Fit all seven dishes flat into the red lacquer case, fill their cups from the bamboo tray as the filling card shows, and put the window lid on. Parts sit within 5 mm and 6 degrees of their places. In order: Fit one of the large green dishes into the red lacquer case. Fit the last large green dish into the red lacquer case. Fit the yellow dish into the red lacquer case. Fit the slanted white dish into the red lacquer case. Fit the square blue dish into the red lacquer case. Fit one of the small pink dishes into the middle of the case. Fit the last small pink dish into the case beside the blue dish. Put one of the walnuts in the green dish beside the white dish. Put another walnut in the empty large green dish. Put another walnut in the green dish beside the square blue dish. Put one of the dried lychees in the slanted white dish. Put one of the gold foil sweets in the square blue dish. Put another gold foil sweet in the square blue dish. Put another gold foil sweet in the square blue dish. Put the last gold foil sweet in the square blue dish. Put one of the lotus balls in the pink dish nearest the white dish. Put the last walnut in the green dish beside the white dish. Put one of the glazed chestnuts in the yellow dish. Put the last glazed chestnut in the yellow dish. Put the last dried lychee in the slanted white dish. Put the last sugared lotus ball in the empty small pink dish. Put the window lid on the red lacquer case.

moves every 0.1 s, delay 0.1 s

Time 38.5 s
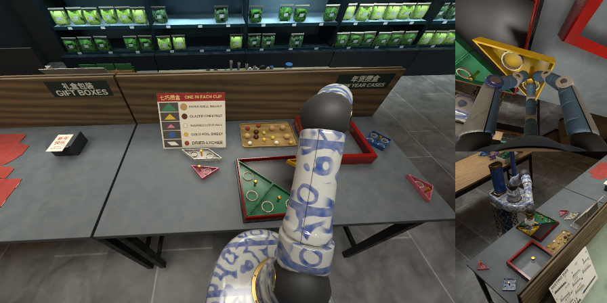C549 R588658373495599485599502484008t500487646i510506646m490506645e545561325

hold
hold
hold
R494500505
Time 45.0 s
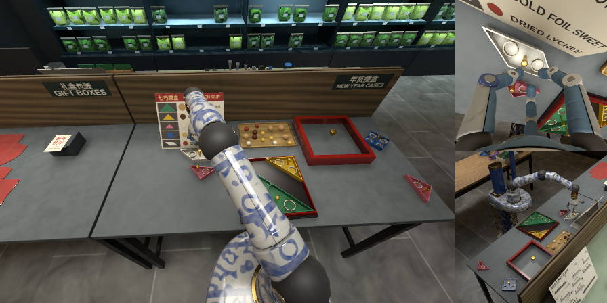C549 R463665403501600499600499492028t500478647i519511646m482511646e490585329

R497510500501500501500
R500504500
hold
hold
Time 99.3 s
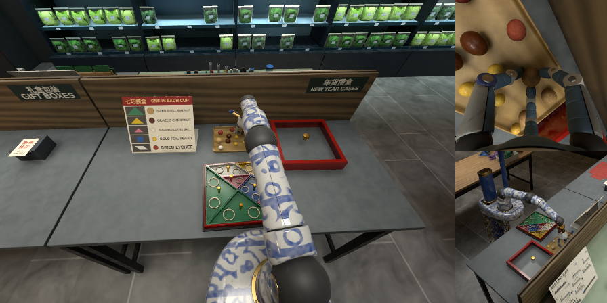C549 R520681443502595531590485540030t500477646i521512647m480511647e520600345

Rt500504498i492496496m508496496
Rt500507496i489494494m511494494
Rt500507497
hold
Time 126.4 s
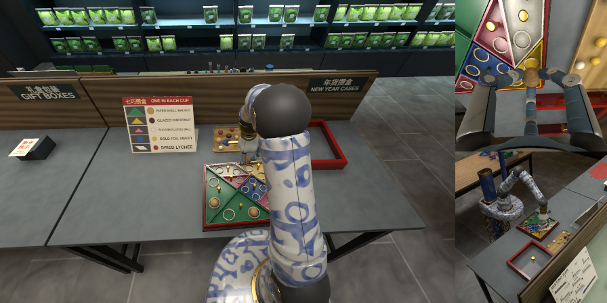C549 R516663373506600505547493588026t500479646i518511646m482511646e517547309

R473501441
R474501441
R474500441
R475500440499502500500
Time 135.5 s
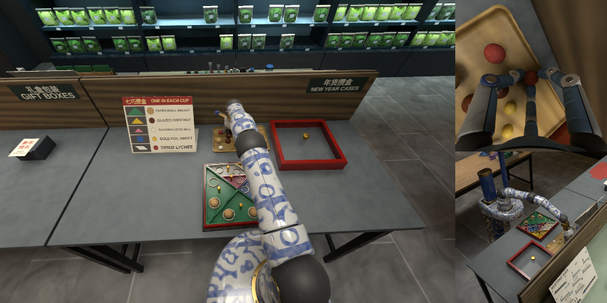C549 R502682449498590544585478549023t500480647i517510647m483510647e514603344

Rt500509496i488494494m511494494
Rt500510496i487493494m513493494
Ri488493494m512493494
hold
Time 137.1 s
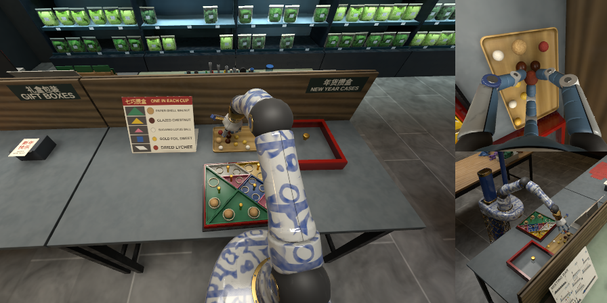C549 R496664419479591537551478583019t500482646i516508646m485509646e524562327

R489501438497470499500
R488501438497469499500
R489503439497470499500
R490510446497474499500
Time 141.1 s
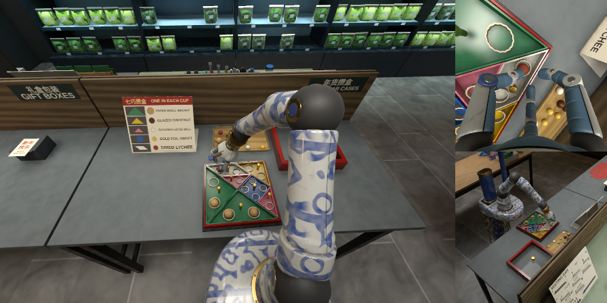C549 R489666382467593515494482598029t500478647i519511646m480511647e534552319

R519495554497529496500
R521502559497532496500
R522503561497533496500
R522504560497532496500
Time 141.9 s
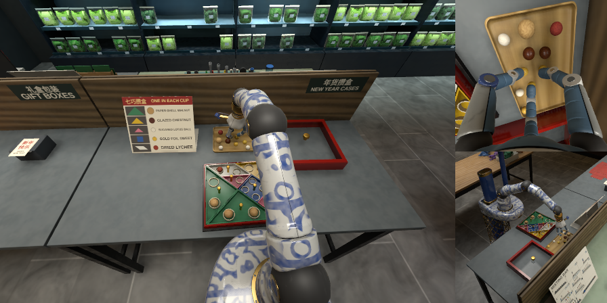C549 R506667428493598520569490572029t500477647i520511647m480511647e519581338

R508503522500513499500
R503501510
R501500504
hold
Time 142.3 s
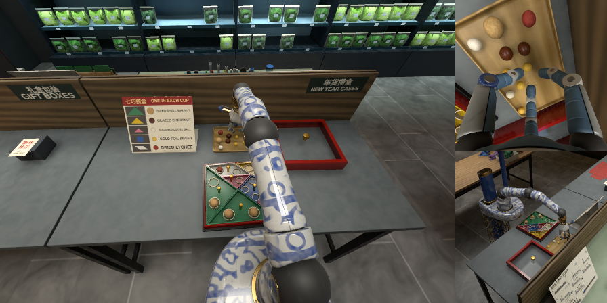C549 R508667434496598521577490564029t500477647i520511647m480511647e519590342

hold
R501500500500500500500
hold
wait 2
R500508500
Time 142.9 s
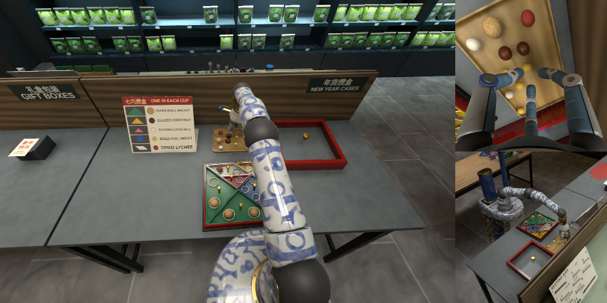C549 R508668434496598521577490564029t500477647i520511647m480511647e519590342

R500518500
R501527500
R501529499500500499500
R501525500
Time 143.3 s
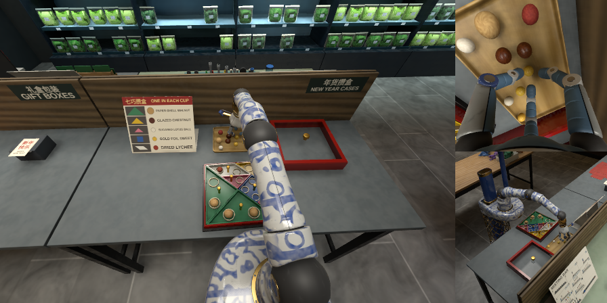C549 R509677434496598520577490564029t500477647i520511647m480511647e518594343

R500519500500500500500
R500511500
hold
hold
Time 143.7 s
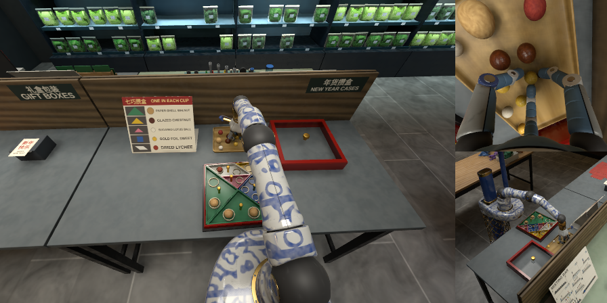C549 R509683434497598520577490564029t500477647i520511647m480511647e518597344

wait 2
Rt500505500i496497500m505497500
hold
Rt500506500i495497500m505497500
Rt500503499i496498499m504497498
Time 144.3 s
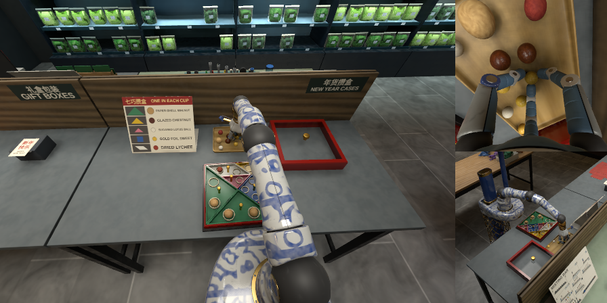C549 R509682434497598520577490564021t500482647i517509647m484509647e518597344

Rt500506497i492496496m509495495
Rt500509496i489494494m512493493
hold
Rt500509496i489494494m512493494
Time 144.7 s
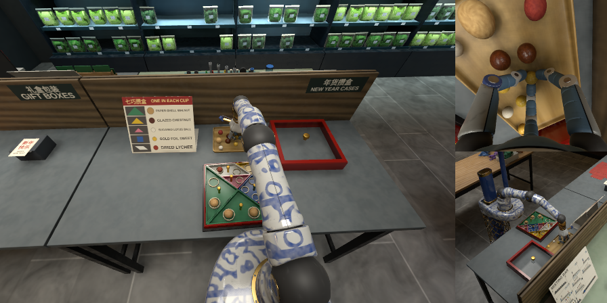C549 R509682434496598520577490563017t500483646i515508646m486508646e518597344

hold
hold
R500491500i489494494
R500481500
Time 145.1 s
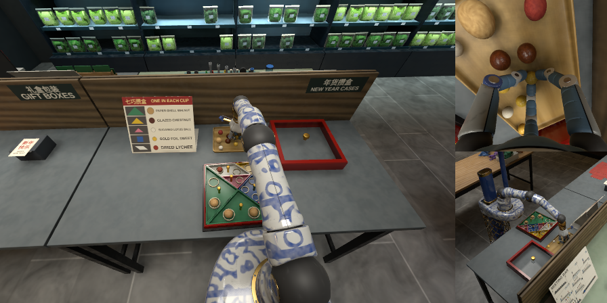C549 R509682434496598520577490564017t500484646i515508646m486508646e518597344

R501469499
R501462495
R505465479500501500500
R509475460500502500500
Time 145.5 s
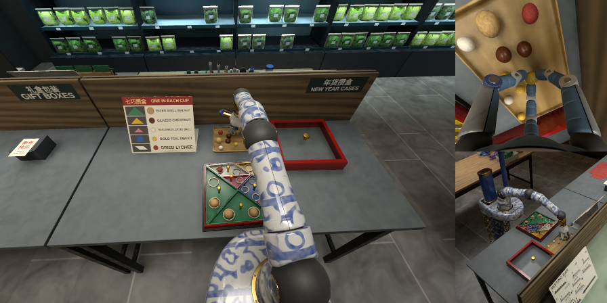C549 R509669432496598521577489563017t500484646i515508646m486508646e518584339

R512487445499503500500
R513495439499503500500
R514500438499504500500
R514500436499504500500
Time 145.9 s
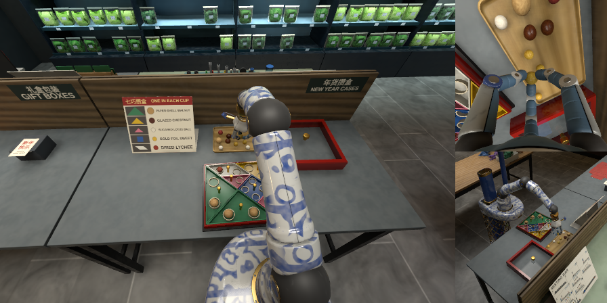C549 R514665410497598522579489560017t500484646i515508646m486508646e519560325

R513500436498503500500
R513501436498503500500
R514501436499503500500
R514502438499503499500
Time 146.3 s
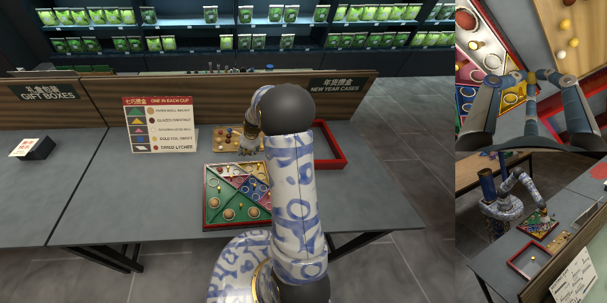C549 R520665384498598522582489556017t500484646i515508646m486508646e522546309

R512510445498503499500
R509519456498503500500
R506522474
R503519489
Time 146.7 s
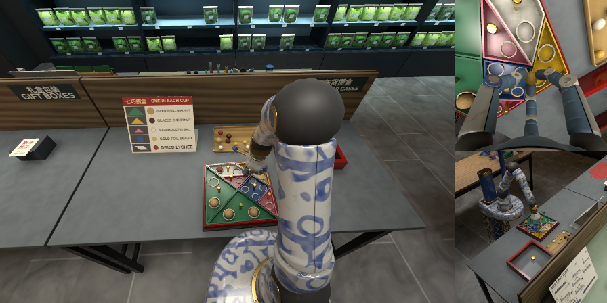C549 R524670363499598521584489553017t500484646i515508646m486508646e524542304

R501512497
R500505500
hold
hold
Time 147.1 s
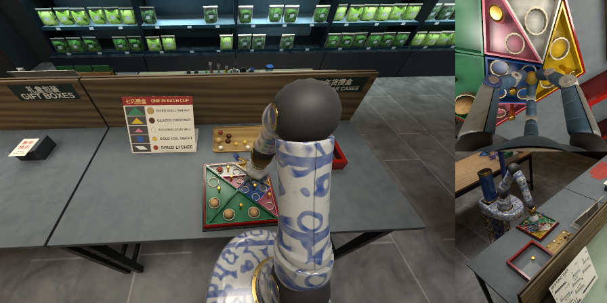C549 R525674362499598521584490553017t500484646i515508646m486508646e524544306

hold
R500501500
R500502500
R500504499
R500504499
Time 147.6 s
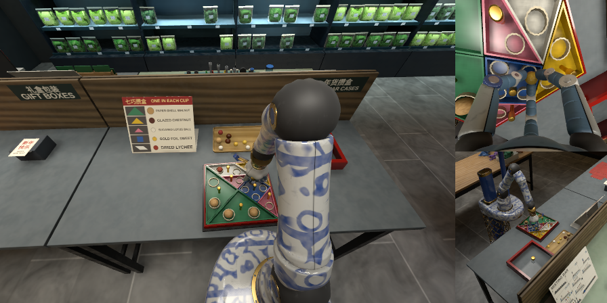C549 R525675362499598520584490553017t500484646i515508646m486508646e524544307

R500505500
R500505500
R500504500
R500504500
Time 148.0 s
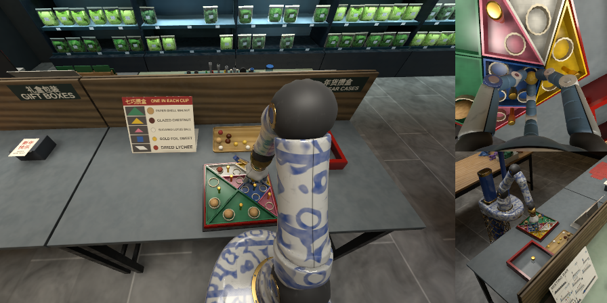C549 R525677362499598520584490553017t500484646i515508646m486508646e524545308

R500503500
hold
R500500500
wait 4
Rt500509495m511492494
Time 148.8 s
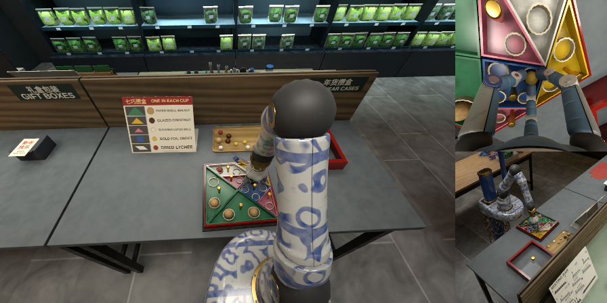C549 R525677362499598520584490553017t500484646i515508646m486508646e524545309

Rt500507497i492496496m508494496
Rt500502499i497499499m503498499
Rt500499500i501500500m500501500
Rt500499500i501501500m499501500
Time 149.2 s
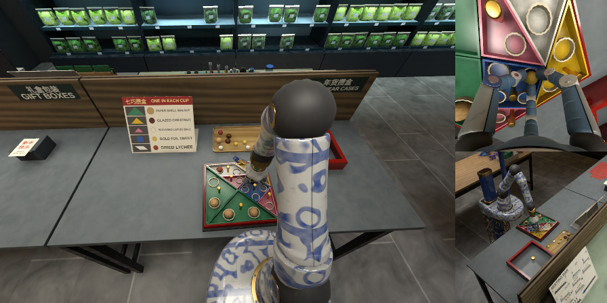C549 R525677362499598520584490553019t500482646i516508646m486508647e524545309

Rt500498500i501501500m498501500
Rt500498500i501501500m497501500
Rt500498500i502501500m497501500
Ri502502500
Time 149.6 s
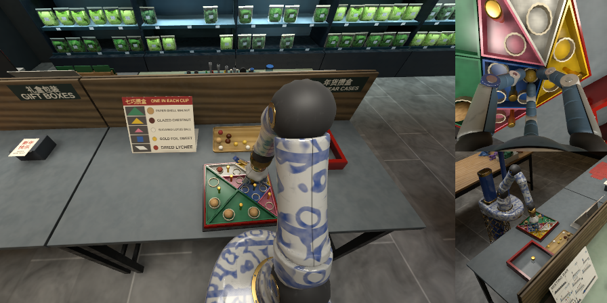C549 R525678362499598520584490553023t500480647i517509646m483510646e524545309

R500499500
R500493500i502502500
R500484501
R500473504499498499500i500501500m500501500
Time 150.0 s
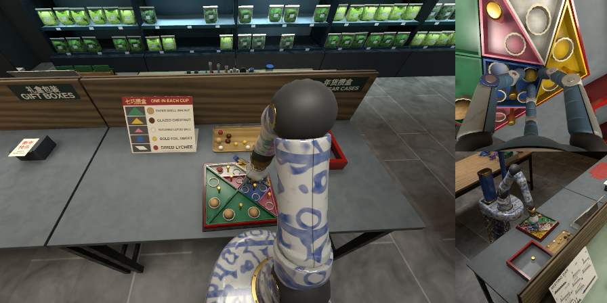C549 R525675362499598521584490553026t500479647i519511646m482510646e524544306

R499467512498496498500i499500500
R497475530496490497500t500499500m499501500
R496489547494485494500
R495499557492481492500
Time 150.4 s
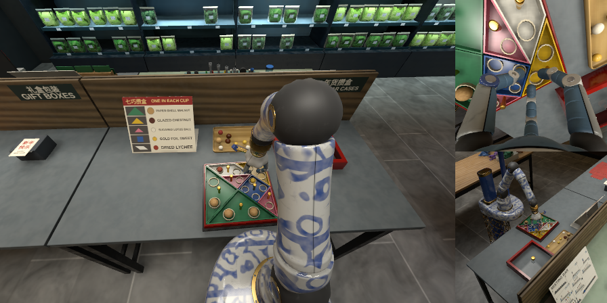C549 R524665373501599515576489564026t500479647i518511646m482511646e522544307

R494502559493480491500
R494503559494480491500
R494504559495480491500
R493504560496479491500
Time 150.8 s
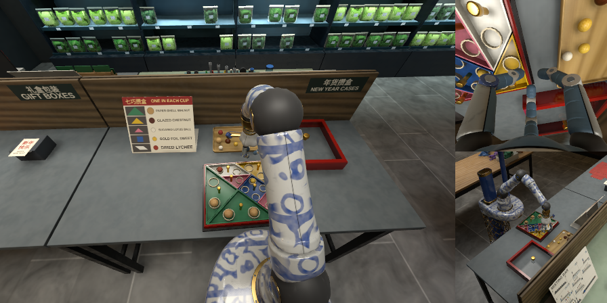C549 R521666397511599506553489584027t500478647i518511646m481511646e518560324

R493503559497480491500
R494503553498482491500
R495503546499484492500
R496503534501488494500
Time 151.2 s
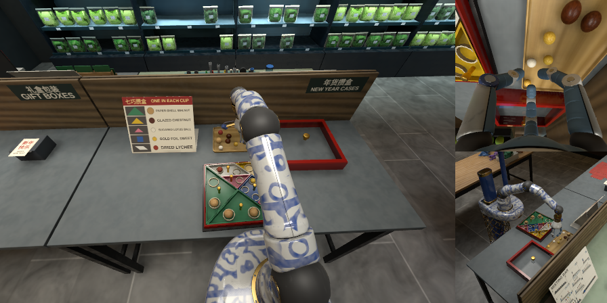C549 R519667418521598505528489595027t500478647i518511646m481511646e515582338

R498502523501491496500
R499501512
R500500505501498499500
hold
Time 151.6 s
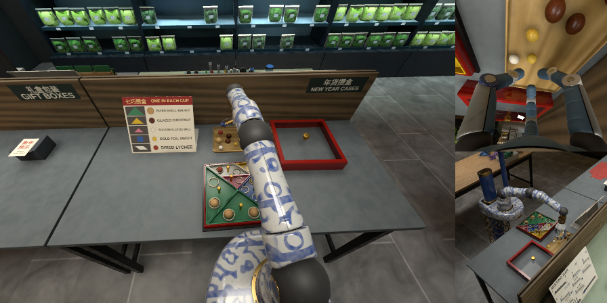C549 R519668425524597507520488597027t500478647i518511646m481511646e515591341

hold
hold
R500508500t500499500i501500501
R500518499500501500500
